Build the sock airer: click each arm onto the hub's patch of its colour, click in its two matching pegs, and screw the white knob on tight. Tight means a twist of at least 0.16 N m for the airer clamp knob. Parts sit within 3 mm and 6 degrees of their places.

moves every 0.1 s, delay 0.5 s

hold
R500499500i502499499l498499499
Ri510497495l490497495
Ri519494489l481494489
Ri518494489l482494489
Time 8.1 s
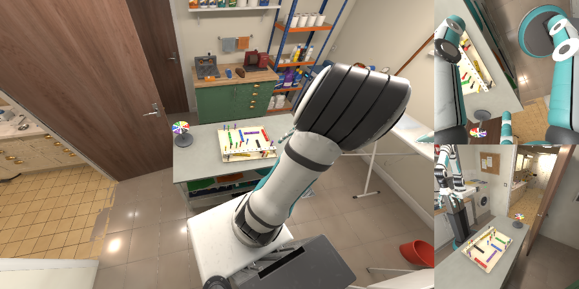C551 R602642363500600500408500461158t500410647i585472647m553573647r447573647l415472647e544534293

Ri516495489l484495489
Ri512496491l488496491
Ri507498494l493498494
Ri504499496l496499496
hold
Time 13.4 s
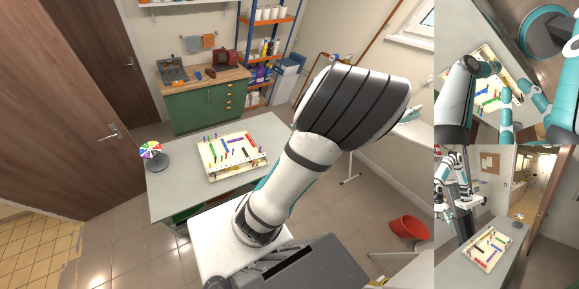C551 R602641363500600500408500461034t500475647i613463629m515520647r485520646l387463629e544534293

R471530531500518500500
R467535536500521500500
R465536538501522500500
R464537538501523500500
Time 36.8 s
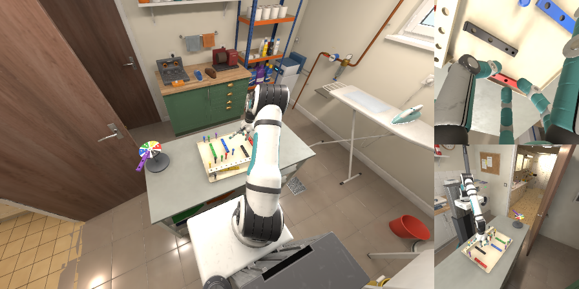C551 R553697426501600500515500599034t500475646i613463629m514520647r485520647l388464630e541569348

R500519501501531500500
R500520500501528500500
R500518499500520500500
R500516499500512500500
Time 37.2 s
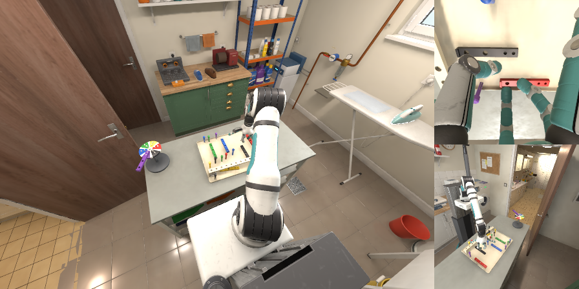C551 R552705427500600500561500579034t500475646i613463629m514520647r485520647l388464630e542575351

R500509500
hold
R500498499501500500500
hold
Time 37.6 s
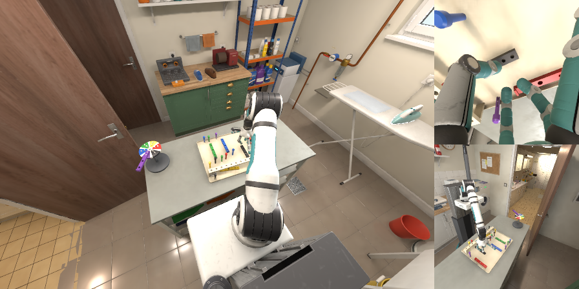C551 R553714428500600500590500543034t500475646i613463629m514520647r485520647l388464630e542581355

hold
R500512499
R500524498t500501500m499498500r502498500l499500499
R500526498t500505501m497495500r504495500
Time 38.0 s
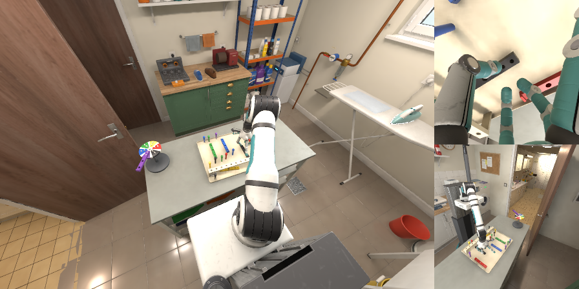C551 R553719428500600500594500533034t500475646i613463629m514520647r485520647l388464630e542584356

R500520499500500500500t500508501m495492500r506493500
R500511499t500510500m497495500r504495500
R500503499t500506499m496495499r504495499
Rt500508495m496494496r504494496
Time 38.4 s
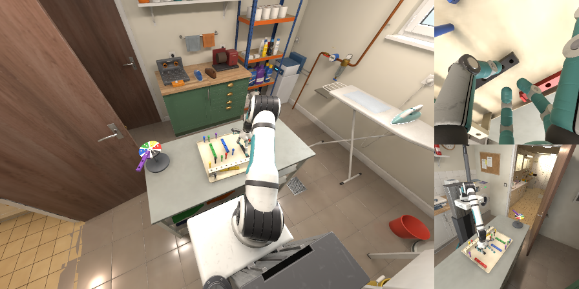C551 R553721428500600500594500533034t500475646i613463629m514520647r485520647l388464630e543585357

Rt500519488i497501503m489484489r510484489l501500501
Rt500528480i494502506m485478482r515478482l504501503
R500498499i493503507r514479483l507502505
R499489499t500529479i493503506m486478483r513478483l507502505
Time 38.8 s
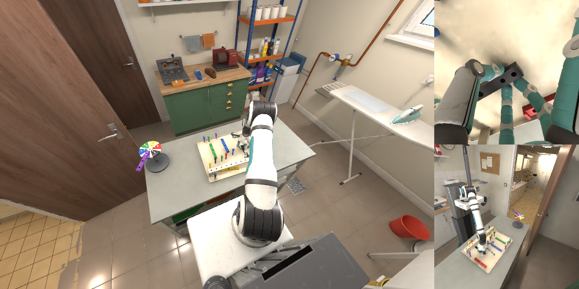C551 R553730427500600499594500533021t500481648i613463629m511515647r490515648l389464631e543592359

R496479498t500530477i493502505m486477482r513477482l506502505
R483469495500498500500t500531476i495502504m486476481r514476481l506502504
R469464490500496500500i497501502m486475480r514475480l506502504
R456464488500495500500t500532475r514474479
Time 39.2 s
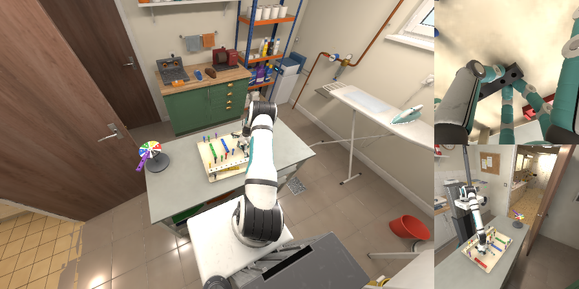C551 R553730427500600500594500533017t500483646i611464631m509514646r492514646l391464633e543592359

R448469485500495500500m486474479l506502503
R444473484499494500500i499500501l506502503
R443476484499494500500i497501501
R443477484500494501500i498501501r513473479l505502503
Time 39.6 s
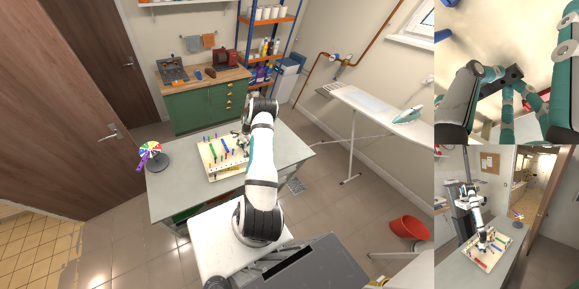C551 R549722427500600500594500534016t500483646i600468640m508514646r493514646l398467639e541585357

R443477484500493501500
R443476484500493500500i496501502m487473479
R443477484499494500500
R443478484499494501500
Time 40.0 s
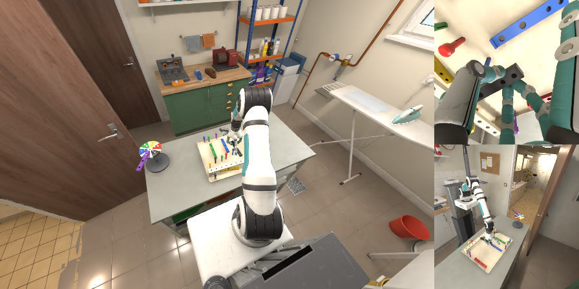C551 R528709421501600500591499541016t500483646i599468640m508514646r493514646l406469643e530572351

R443479485500494501500i496501502m488473479r513473479
R443479484500493501500
R442481484500493501500
R442482484500494500500
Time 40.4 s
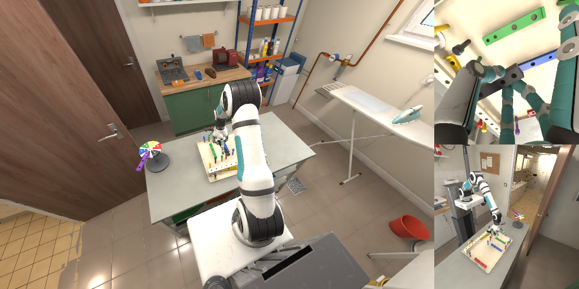C551 R503699415501600501586499550016t500483646i596469642m508514645r492514646l410471645e517564343

R442483484499494500500i498501500r512473479
R442485484499493501500
R441487484500493501500
R441488483500493501500
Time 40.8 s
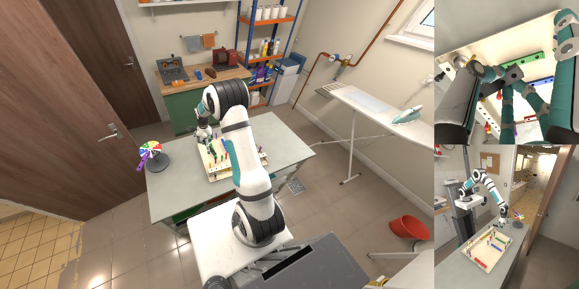C551 R477690408500600500581500559016t500483646i591470644m508513645r493513646l411471645e507560336

R441490483500493501500m489473480r511472480
R441491484500493500500
R442493484500494500500
R445495484500494501500
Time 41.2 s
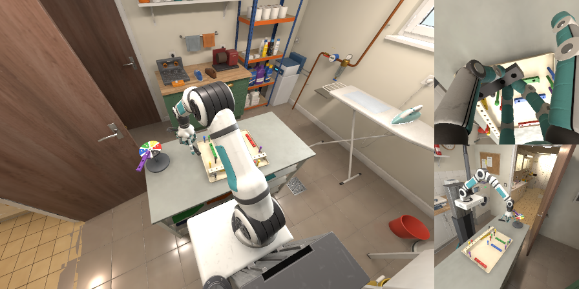C551 R451683401501600500575500566016t500483646i589471645m508513645r492513646l411471645e496561332

R451497486500494501500
R464498489500496501500
R478499493500498501500
R491499497500499501500
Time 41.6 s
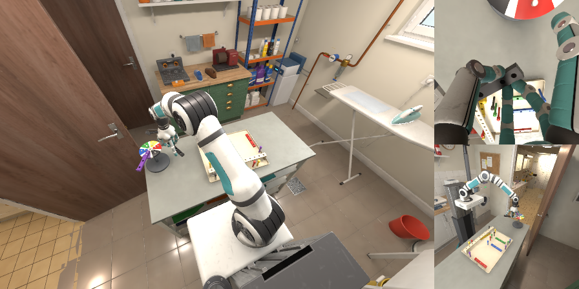C551 R424679394501600500567499574016t500483646i589471645m508513645r492513646l411471645e485566328

R498498498
Rt500532474m490472480r510472480
hold
hold
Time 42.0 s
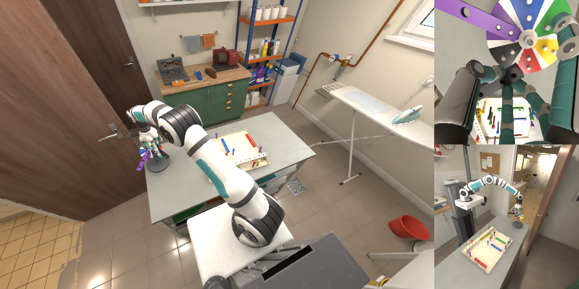C551 R403678389501600500561500579016t500483646i589471645m508513645r492513646l411471646e475575327

R502499500
R503499500
R504499500
R503499500
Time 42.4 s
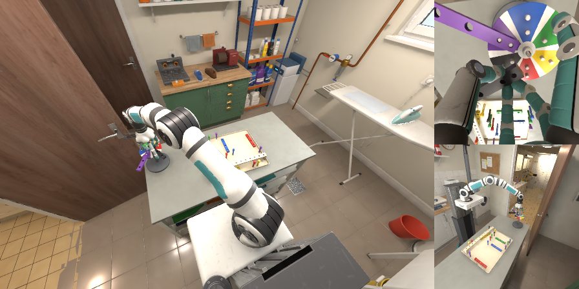C551 R400677388500600500561500580016t500483646i589471645m508513645r492513646l411471646e473577326

Rt500533474m491473481r509473480
hold
hold
R502506500499500499500
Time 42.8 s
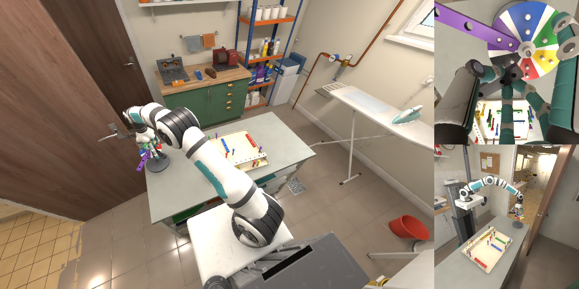C551 R400678388500600500561500579016t500483646i589471645m509513645r492513646l411471646e473577326

R502513500498500498500
R501517500
R501515500r508472481
R501511499500500500500
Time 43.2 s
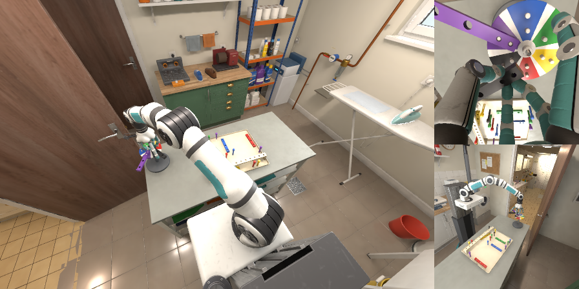C551 R401678388500600500561500579016t500483646i589471645m509512645r492513645l411471646e473577327

R502506499
R502503499
hold
hold
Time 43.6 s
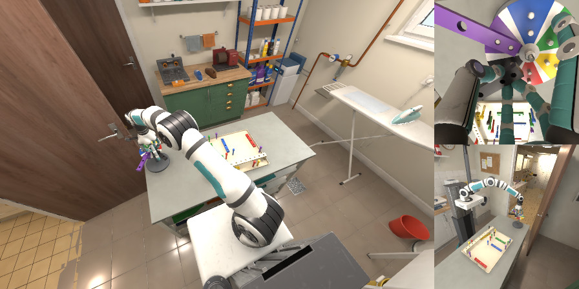C551 R401684388502600498561500579016t500483646i589471645m509512645r492513645l411471646e472581328

hold
hold
Rm492473482r507472481
R501498499
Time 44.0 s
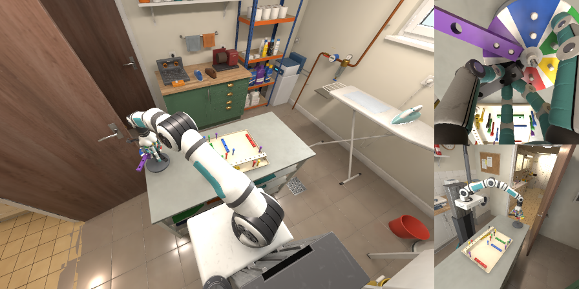C551 R401687388502600498561500579016t500483646i589471645m509513645r492513646l411471646e471583329

hold
R501498499
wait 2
R502504499
R502509498
R502512499
R502513499
R502513499t500533475m483476479r517476479
R502513498
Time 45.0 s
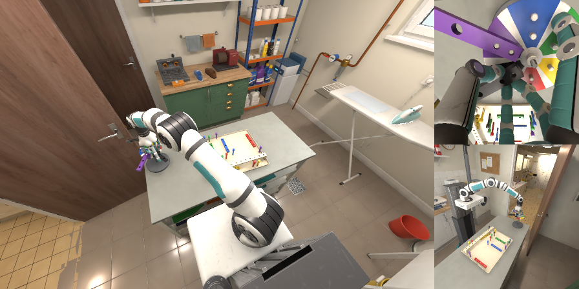C551 R401687388502600498561500579016t500482646i589471645m509512645r492512646l411471646e471583329

hold
hold
R503514499
R503516499
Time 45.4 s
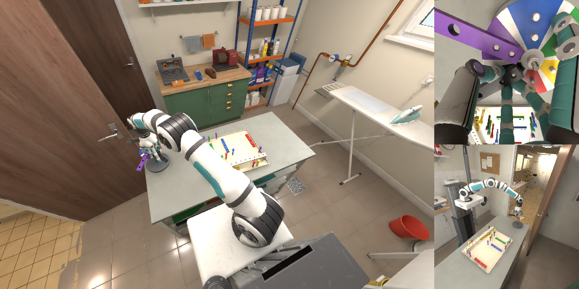C551 R400689389501600499561500579016t500483646i589471645m508512645r492512645l411471646e470584330

hold
hold
R503518499
R504520499
hold
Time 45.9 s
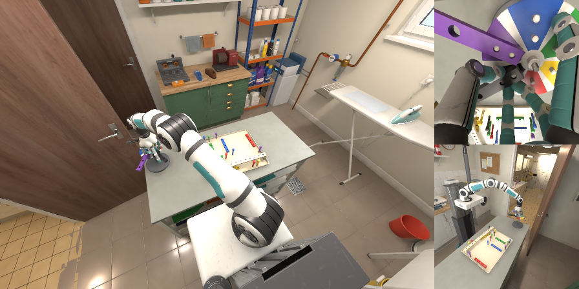C551 R399689389501600499561500580015t500484645i589471645m506514645r494514645l411471646e470585330

hold
R503514499
R502509499
R502503499
R502499499t500525483m489481486r511480486
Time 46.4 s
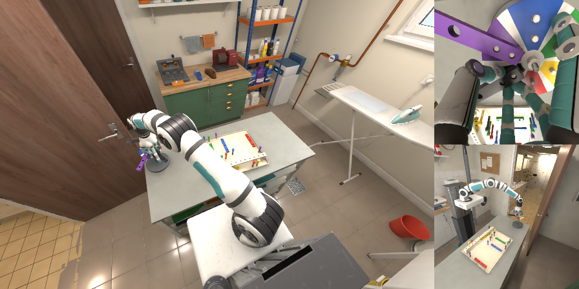C551 R399689389501600499561500580015t500484645i589471645m506514645r494513645l411471646e469585330

R502498499t500509495m496493496r504493496
Rt500499500m500499500r500500499
Rm500500499r500500499
Rm500500499r500500499
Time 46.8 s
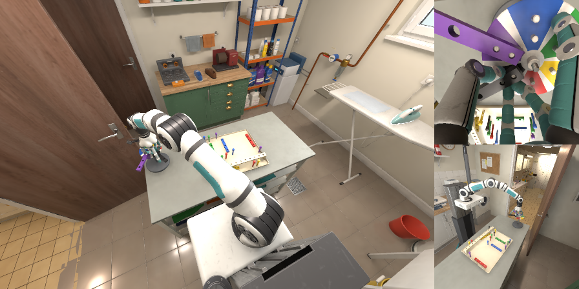C551 R400689389501600498561501580015t500484645i589471645m506514645r494514645l411471646e470585330

R501499499t500500499m500500499
Rt500497500i503499499m502502500r498502500l497499498
Rt500493500i509497495m505505500r494506500l490497495
Rt500492501i513496493m507506501r492506501l487496492
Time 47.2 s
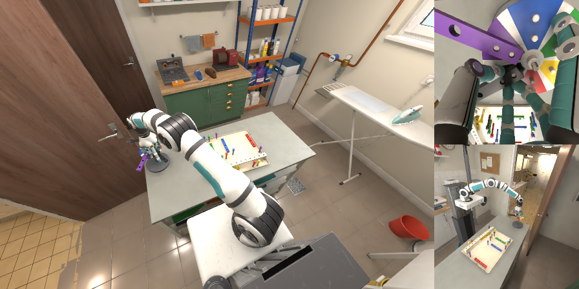C551 R400688388502600498561500579019t500482646i589471645m508515646r493515646l411471646e471584329

Rt500496501i516495490m506504501r494504501l484495489
Ri512496492m503502501l487496490
R502498499i509497493l489496491
Ri507497494
R502498500
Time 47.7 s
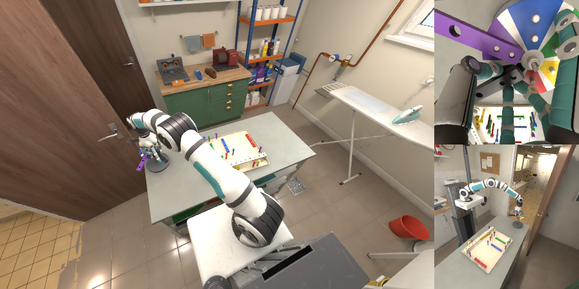C551 R400688388502600498561500579028t500477645i594470642m511518645r489519645l405469643e471584329

R501498500i504499497
Rl499500499
hold
R502498499
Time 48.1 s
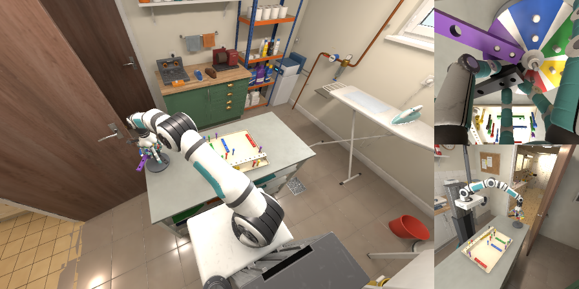C551 R400688388502600498561500579036t500474646i608465633m515521646r485521646l390464632e471584329

hold
hold
hold
R501494499
R501489499
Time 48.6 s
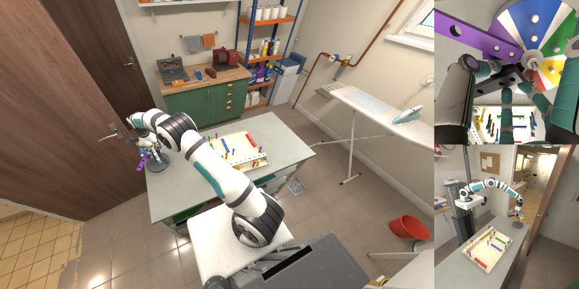C551 R400688388502600498561500579036t500474646i613464629m515521646r485521646l388464629e471584329

R502487499
R502489499t500501500m500499500r500499500
R501493500t500505500m498496500r502496500
hold
Rt500505500m498496500r503496500
